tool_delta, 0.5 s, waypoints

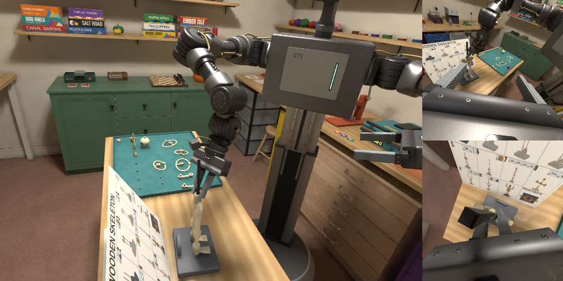R 1 477 599, -29 88 -37, -77 0 63, 20. L 385 259 539, -80 28 54, 56 0 83, 110. Base. Camera 726, 3 45 89, 100 -8 0

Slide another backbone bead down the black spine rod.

R500500501500500500515 L500500500 B500500500
